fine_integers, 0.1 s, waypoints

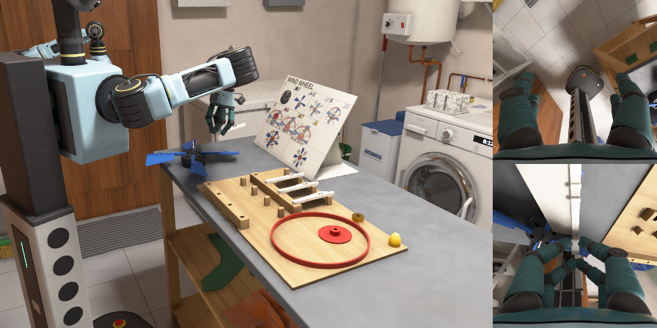R 457 -112 137, -30 2 -95, -11 -99 2, 5, tips 18 -10 129, 19 11 130, -19 7 129, -19 -3 129. L 349 402 216, 0 0 -100, 57 -82 0, 112, tips 19 66 131, 19 -66 131, -19 -66 131, -19 66 131. Base. Camera -475 -1073 553, 69 62 -37, 67 -75 0
45700,-11193,13728,-30988,1792,4849,498,1846,-996,12943,1857,1122,13049,-1857,674,12912,-1857,-263,12905,34880,40185,21598,-29943,-9402,11,11170,1857,6608,13106,1857,-6607,13105,-1857,-6607,13105,-1857,6610,13103,0,0,0

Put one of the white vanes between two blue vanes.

46104,-4133,12728,-31047,1005,4295,0,1848,1411,11538,1857,-2756,10191,-1857,-2723,10224,-1857,3070,10158,34884,40194,21604,-30046,-9262,-24,11170,1857,6611,13104,1857,-6607,13105,-1857,-6607,13104,-1857,6614,13101,39,40,-9
